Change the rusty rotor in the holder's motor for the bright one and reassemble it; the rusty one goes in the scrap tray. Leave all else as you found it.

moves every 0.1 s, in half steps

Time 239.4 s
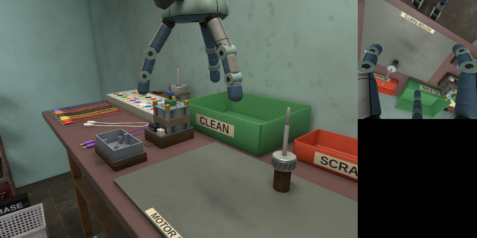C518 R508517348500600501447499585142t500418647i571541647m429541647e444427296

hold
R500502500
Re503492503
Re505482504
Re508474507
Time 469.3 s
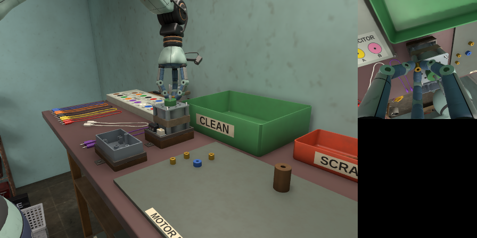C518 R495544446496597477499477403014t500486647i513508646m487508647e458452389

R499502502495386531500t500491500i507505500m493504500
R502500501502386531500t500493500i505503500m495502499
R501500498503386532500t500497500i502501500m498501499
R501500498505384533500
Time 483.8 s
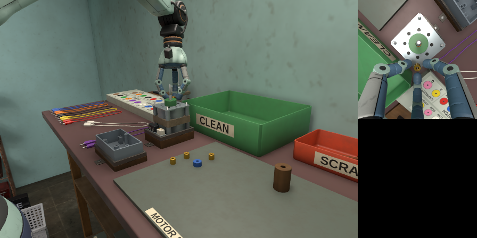C518 R495544446496596474413510549026t500479647i518510647m482511647e459455391

R500500500506386531500
R500500500506386531500
R500500500506386531500t500505500i495497500m504497500
R501500498507386529500
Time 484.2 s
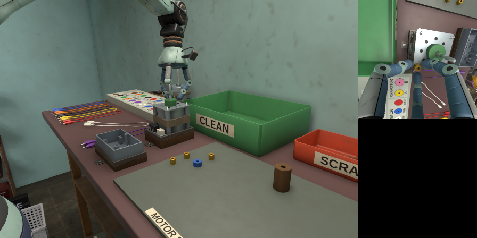C518 R495544446496597475406488467022t500481647i516509647m483510647e459454390

R499498497511394524500t500505500m504497500
R499498497516420518500t500505500i495497500m505497500
R501498498516450509500t500505500i495497500m505498500
R501500498509476504500t500505500i495497500m505498500
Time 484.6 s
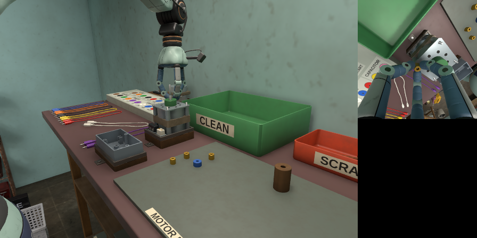C518 R496544446497599483437485423011t500486647i512507647m488507647e458449387

Rt500501500i498499499m501499499
Rt500504497i494496496m506497496
Rt500508495i489494493m510494493
R499500502499514497500t500510495i487492492m513493493
R499500502498556488500
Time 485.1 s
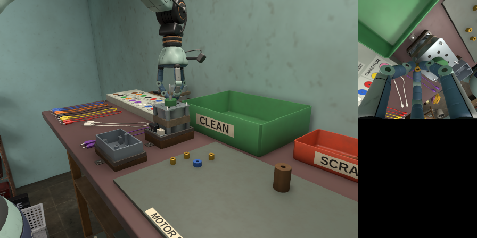C518 R495544446497599483435485426009t500488646i511506647m489506646e458449387

R500498500497596481500
R498498499498614480500t500508496i486494492
R498500499498616480500
R498498499496616479500
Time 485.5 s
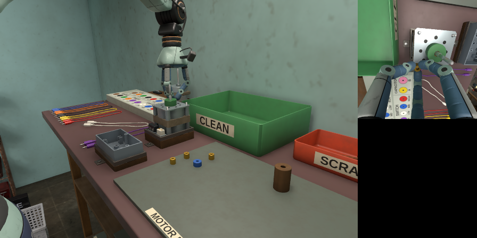C518 R495544446498599484400497494008t500488646i511504647m490507646e458448386

R498498499496616479500i486496493m510492494
R498500499496616479500
R498500499496618479500
R497500501498618480500
